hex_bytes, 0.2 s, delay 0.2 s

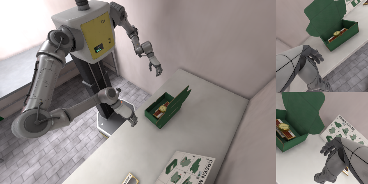R -93 741 387, 0 100 0, 85 0 -53, 69, tips 12 8 134, 25 94 136, 7 93 136, -12 94 132. L 108 762 852, 0 100 0, -68 0 73, 69, tips 12 -8 134, 25 -93 135, 7 -94 136, -11 -94 131. Base. Camera 1723, -4 77 64, 100 5 0

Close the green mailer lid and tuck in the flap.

7F97F97FE8008008005548008008008008008008008008008008008008098057FB80080080054980080080080080080080080080080080080087B7B3729
